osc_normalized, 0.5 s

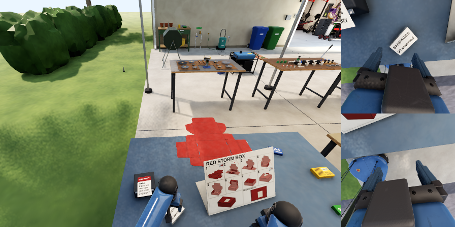R 297 -428 931, 11 -11 -99, -1 -99 11, 94. L 453 -54 887, 7 -5 -100, -33 -94 2, 84. Base. Head -8 36. Camera 115 -10 1698, 80 -11 -59, -13 -99 0

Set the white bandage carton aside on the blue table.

[0.000, 0.000, 0.000, 0.000, 0.000, 0.000, -1.00, -0.022, -0.028, -0.119, -0.055, -0.104, -0.514, -0.79, 0.000, 0.000, 0.000, 0.000, 0.000]
